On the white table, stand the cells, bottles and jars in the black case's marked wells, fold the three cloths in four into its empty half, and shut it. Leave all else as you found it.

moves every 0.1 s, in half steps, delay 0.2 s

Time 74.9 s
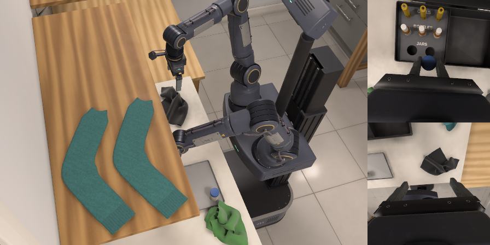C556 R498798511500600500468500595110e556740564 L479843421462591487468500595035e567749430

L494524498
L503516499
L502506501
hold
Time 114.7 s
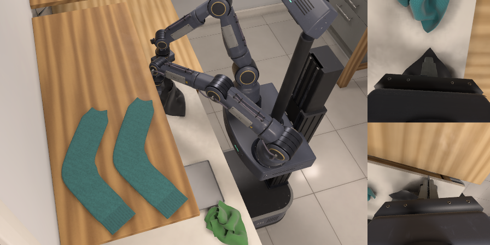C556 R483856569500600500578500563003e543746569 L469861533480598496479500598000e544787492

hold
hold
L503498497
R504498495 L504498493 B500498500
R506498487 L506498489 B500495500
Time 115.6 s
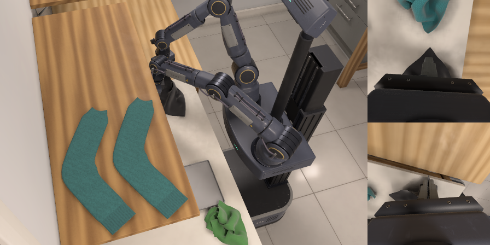C556 R483856569500600500578500563003e542746571 L469860533480598496479500598000e544783493

R509498473 L511498472 B500487500
R510498476 L510498476 B500488500
R509498480 L508498482 B500490500
R506498487 L506498487 B500494500
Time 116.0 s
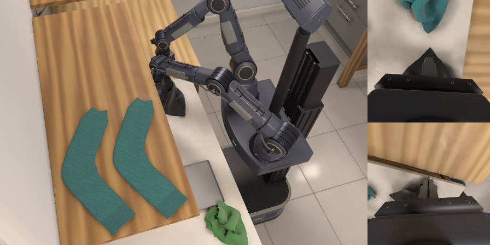C556 R483856569500600500578500563003e541745575 L469860532480598496479500598000e544778494

hold
hold
hold
hold
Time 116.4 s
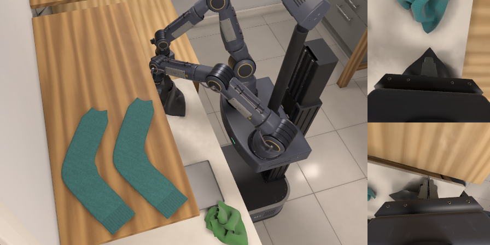C556 R483856569500600500578500563003e541745577 L469860533480598496479500598000e544776495

L504500499501500496509
R503498499 L508500501503500492522
L510502501502500488500
L512502502503500484537
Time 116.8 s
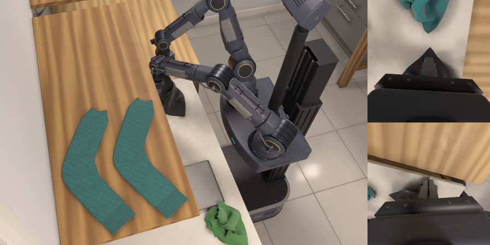C556 R483856569500600500578500563003e541745577 L469860533482598496479500598000e543777494

L514502503504500482500
L514502503504500482524
L514502503503500486500
L510502501501500490500
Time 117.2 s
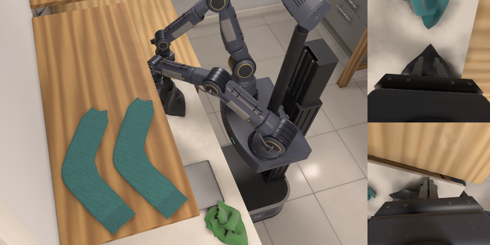C556 R483856569500600500578500563003e541745576 L471860533493600498479500598042e539782494

L506498500502500494500
hold
L503498499
hold
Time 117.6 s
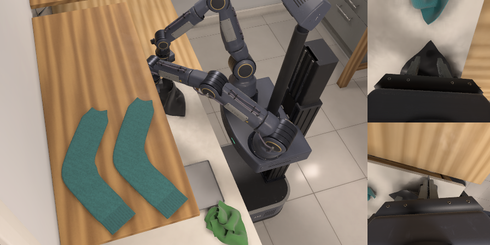C556 R483856569500600500578500563003e541745577 L473861534500600500479500598044e538785493

hold
L499504497
L492510497
L491514497
L492512497
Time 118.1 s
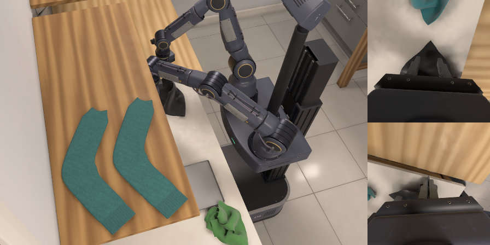C556 R483856569500600500578500563003e541745577 L472862534500600500479500598044e537786494

L497508497
hold
hold
hold
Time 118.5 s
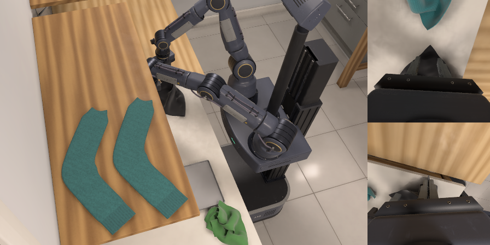C556 R483856569500600500578500563003e541745577 L471864533500600500479500598044e536789494

hold
L503502499
L503504499
L503506499
L503506499
L503508499
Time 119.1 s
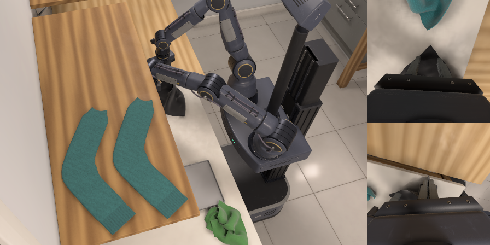C556 R483856569500600500578500563003e541745577 L470865533500600500479500598044e536789494

L503508499
L503506499
L503498499
hold
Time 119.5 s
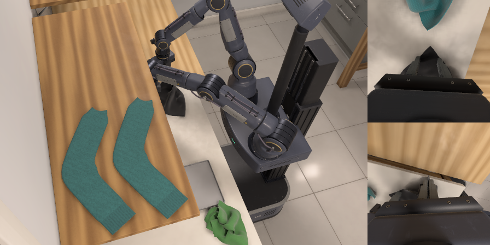C556 R483856569500600500578500563003e541745577 L471867533500600500479500598044e536790494

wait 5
L503500499
L503502499
L503504499
L503506499500500500493
hold
hold
L503506499500500500504
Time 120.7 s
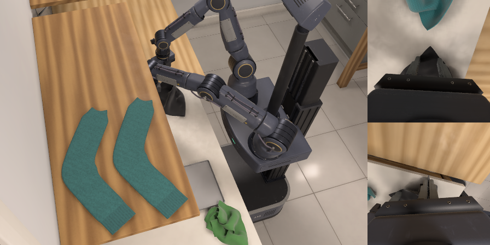C556 R483856569500600500578500563003e541745576 L471867533500600500479500598044e536790494

hold
hold
L503506499500500500494
hold
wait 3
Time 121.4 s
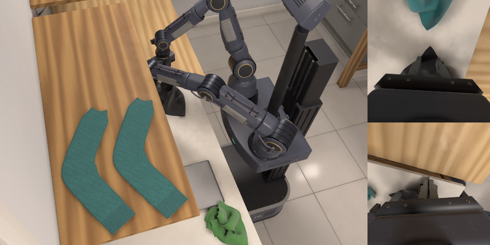C556 R483856569500600500578500563003e541745576 L470867533500600500479500598038e536790494

hold
L505506497500500500493
hold
L504506499500500500494
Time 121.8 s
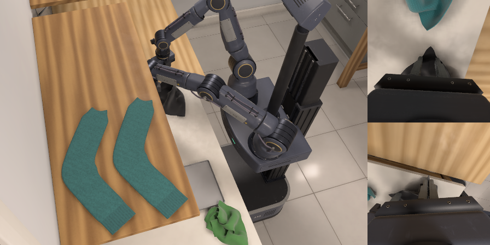C556 R483856569500600500578500563003e541745576 L470867533500600500479500598026e536790494

hold
L503506499500500500494
hold
L503506497500500500493
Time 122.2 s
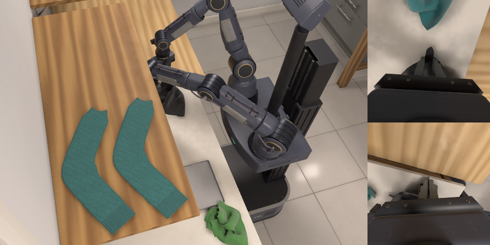C556 R483856569500600500578500563003e541745576 L470867533500600500479500598015e536790494

L503506499500500500493
L503506499500500500495
hold
hold
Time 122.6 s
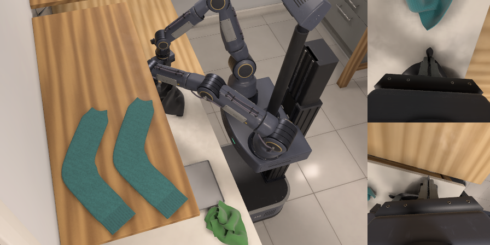C556 R483856569500600500578500563003e541745576 L470867533500600500479500598002e536790494

hold
L504496499
L507490498
L509480499
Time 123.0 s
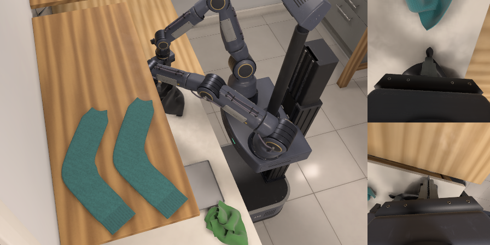C556 R483856569500600500578500563003e541745576 L470867533500600500479500598000e536789494

L508468501
L508462503
L508464501
L508472501
